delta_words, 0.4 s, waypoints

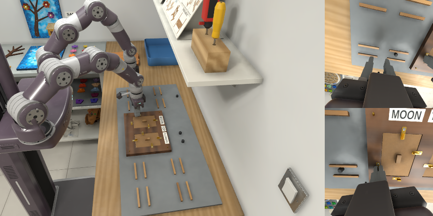R -111 866 1026, 0 100 1, 37 1 -93, 2. L -157 801 1219, 1 100 0, 17 0 -99, 32. Base. Camera 1709, 2 62 78, 100 -3 0

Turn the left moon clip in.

R right 10 down 6 near 9 ccw 53 close 2 L right 1 away 1 tipaway 0 B500500500
